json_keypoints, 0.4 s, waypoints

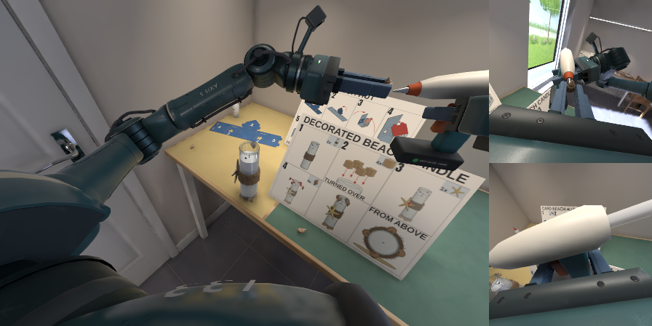R 539 -154 392, 87 23 -44, 26 -97 0, 54. L 494 -25 433, 6 -100 -4, -100 -6 1, 16. Base. Camera 104 36 566, 65 32 -69, 44 -90 0
{"right": {"points": [435.0, -182.0, 445.0, 529.4, -118.2, 392.2, 548.8, -189.6, 392.4]}, "left": {"points": [486.9, 95.2, 437.6, 476.2, -25.6, 433.6, 511.7, -23.5, 433.1]}, "base": [0.0, 0.0, 0.000]}

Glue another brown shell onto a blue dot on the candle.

{"right": {"points": [434.2, -182.5, 446.1, 528.9, -119.7, 393.2, 547.8, -189.2, 393.6]}, "left": {"points": [485.8, 111.2, 439.1, 477.3, -9.5, 435.3, 508.4, -7.6, 433.9]}}
